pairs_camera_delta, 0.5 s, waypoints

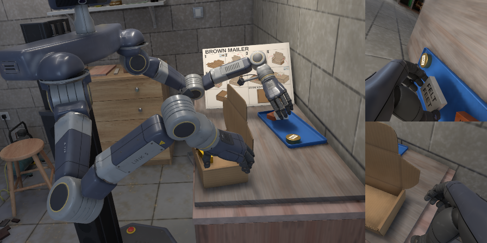R 105 101 751, 0 65 76, 99 -12 10, 72, tips 15 4 124, 21 91 125, 4 90 125, -12 91 122, -27 92 108. L 394 -35 1193, 50 82 26, 12 -37 92, 57, tips 15 -10 124, 21 -83 125, 4 -82 125, -12 -77 122, -28 -79 109. Base. Camera 1390, -9 -91 -41

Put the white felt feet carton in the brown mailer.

R: position x=+0 y=+0 z=+0 grip=+1 thumb thumb_x=+0 thumb_y=+0 thumb_z=+0 index index_x=+0 index_y=+0 index_z=+0 middle middle_x=+0 middle_y=+0 middle_z=+0 ring ring_x=+0 ring_y=+0 ring_z=+0 little little_x=+0 little_y=+0 little_z=+0 | L: position x=-112 y=-55 z=-27 rotation rx=-8.3 ry=+3.4 rz=-0.9 grip=-15 thumb thumb_x=+0 thumb_y=-5 thumb_z=+0 index index_x=+0 index_y=+3 index_z=+0 middle middle_x=+0 middle_y=+4 middle_z=-1 ring ring_x=+0 ring_y=+0 ring_z=+0 little little_x=+0 little_y=+1 little_z=+0 | base forward=+0 left=+0 turn_left=+0.0
